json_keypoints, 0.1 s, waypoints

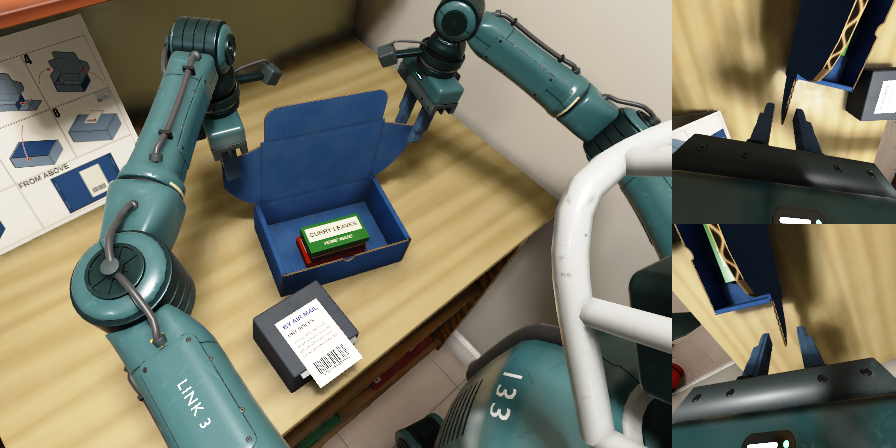R 557 -224 188, 1 11 -99, 99 -13 0, 36. L 602 87 187, -2 -10 -99, -99 15 0, 28. Base. Camera 113 270 758, 45 -39 -80, -50 -85 13
{"right": {"points": [555.9, -237.2, 307.4, 529.7, -219.8, 188.2, 585.1, -227.3, 188.1]}, "left": {"points": [604.1, 98.6, 306.8, 578.3, 90.1, 187.6, 625.5, 83.0, 187.4]}, "base": [0.0, 0.0, 0.000]}

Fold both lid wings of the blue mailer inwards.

{"right": {"points": [555.2, -236.9, 307.4, 531.9, -220.1, 188.1, 582.8, -227.0, 188.2]}, "left": {"points": [603.3, 98.5, 307.8, 578.2, 90.6, 188.4, 625.4, 83.6, 188.4]}, "base": [0.1, 0.4, 0.000]}
